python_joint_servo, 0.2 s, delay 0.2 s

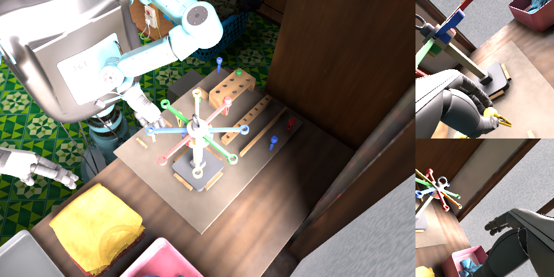R joints 58 86 -33 124 101 -50 -3, 447 -282 353, 26 22 -94, 72 61 34, 96, tips 15 -12 123, 21 106 124, 4 106 125. L joints 100 4 -114 127 57 -100 146, 348 30 124, 1 0 -100, -94 -34 -1, 15, tips 16 -31 124, 21 -62 125, 4 -60 125. Torso joints 320. Base. Camera 879 -238 991, -37 37 -85, 68 73 2
right.servo_j([1.019, 1.504, -0.576, 2.165, 1.763, -0.873, -0.047])
right.gripper.move(0.096)
right.move_thumb(0.015, -0.012, 0.123)
right.move_index(0.021, 0.106, 0.124)
right.move_middle(0.004, 0.106, 0.125)
left.servo_j([1.747, 0.075, -1.998, 2.213, 0.987, -1.739, 2.548])
left.gripper.move(0.015)
left.move_thumb(0.016, -0.031, 0.124)
left.move_index(0.021, -0.062, 0.125)
left.move_middle(0.004, -0.060, 0.125)
torso.move(0.320)
base.move(0.000, 0.000, 0.000)

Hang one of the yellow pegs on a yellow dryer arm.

right.servo_j([1.020, 1.502, -0.576, 2.165, 1.762, -0.875, -0.046])
left.servo_j([1.963, 0.126, -1.747, 2.171, 1.267, -1.772, 2.358])
left.gripper.move(0.001)
left.move_thumb(0.017, -0.047, 0.119)
left.move_index(0.020, -0.051, 0.122)
left.move_middle(0.004, -0.055, 0.123)
